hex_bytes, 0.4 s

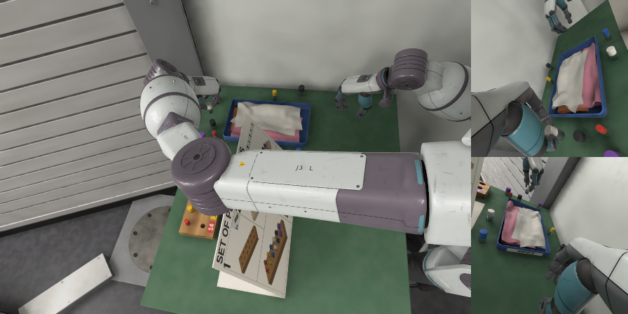R 268 857 689, 1 100 0, -74 0 67, 36, tips 21 29 154, 30 86 154, 6 86 154. L -213 838 757, -11 97 23, -90 0 -43, 4, tips 21 -41 153, 25 -75 155, 9 -56 79. Base. Camera 945, -12 84 53, 99 14 0

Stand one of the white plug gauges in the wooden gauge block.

800800800800800800B1A800800800800800800800800800AF99A67008377FB810FFF800800800800800800800800800800800800
